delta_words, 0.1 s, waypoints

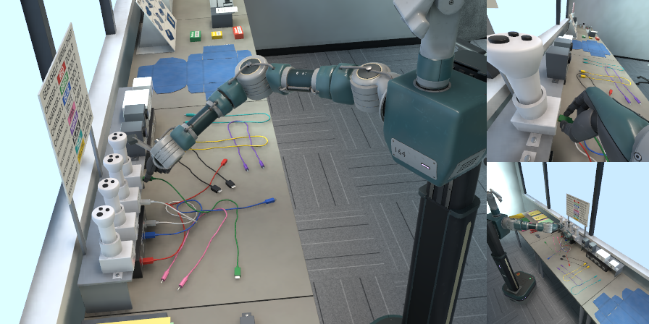R -341 1027 1428, -48 88 6, 13 0 99, 1, tips 16 36 123, 16 59 125, 6 45 63, -10 43 56, -22 42 51. Base. Camera 1168, -3 57 82, 100 5 0

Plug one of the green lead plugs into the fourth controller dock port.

R left 7 near 1 cw 2 close 1t507519493i504478491m500500500r500500500l500500500 B500500500
